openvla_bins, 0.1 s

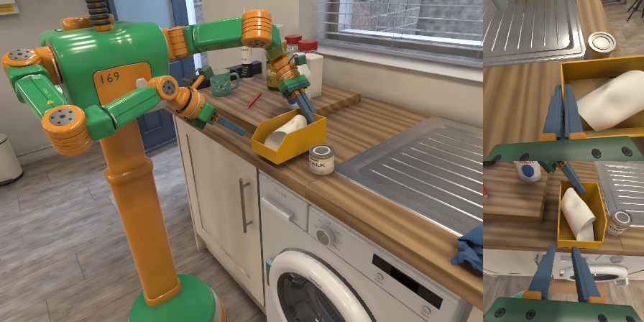R -13 -83 848, 68 31 66, 54 39 -74, 28. L 208 -116 933, 46 87 -16, -81 35 -47, 2. Camera 457, -7 -86 -50

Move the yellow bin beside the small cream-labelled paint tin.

128 128 128 128 128 128 88 127 134 130 128 128 128 0
